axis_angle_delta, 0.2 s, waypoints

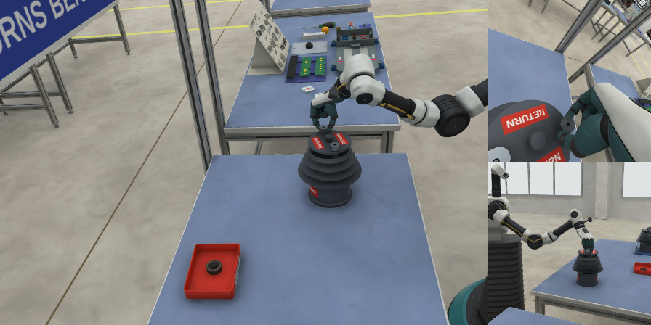R 589 -439 225, 1 1 -100, 49 -87 0, 10, tips 16 30 124, 15 66 125, 7 45 63, -10 43 56, -22 41 51. Base. Camera 1152 620 923, -22 -80 -56, -93 34 -12

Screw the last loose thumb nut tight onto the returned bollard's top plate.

position: 0.0 0.0 -0.1; rotation: 0.01 0.02 -1.00 26.2; gripper: 0.0; thumb: 0.1 1.3 -0.4; index: 0.2 -1.3 -0.3; middle: 0.0 0.0 0.0; ring: 0.0 0.0 0.0; little: 0.0 0.0 0.0
base: 0.0 0.0 0.0
